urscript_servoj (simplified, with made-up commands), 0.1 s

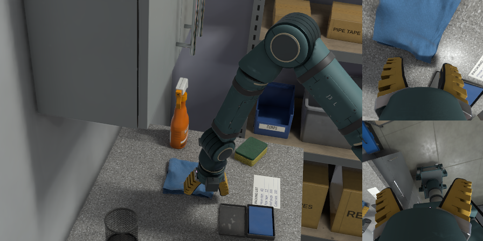R joints -43 37 -9 104 -14 52 44, 459 75 248, 0 0 -100, 0 -100 0, 87. L joints 64 26 -18 119 -118 -15 63, 167 609 42, 18 12 -98, 37 -93 -5, 67. Torso joints 185. Camera -905 384 1058, 78 22 -59, 31 -95 5
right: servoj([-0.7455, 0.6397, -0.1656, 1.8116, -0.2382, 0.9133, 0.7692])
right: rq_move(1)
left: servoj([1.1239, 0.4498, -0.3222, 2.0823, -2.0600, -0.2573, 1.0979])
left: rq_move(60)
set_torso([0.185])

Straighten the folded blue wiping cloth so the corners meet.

right: servoj([-0.7455, 0.6406, -0.1657, 1.8128, -0.2387, 0.9107, 0.7694])
left: servoj([1.3479, 0.4211, -0.1039, 2.1484, -1.5761, -0.2345, 0.6170])
left: rq_move(64)
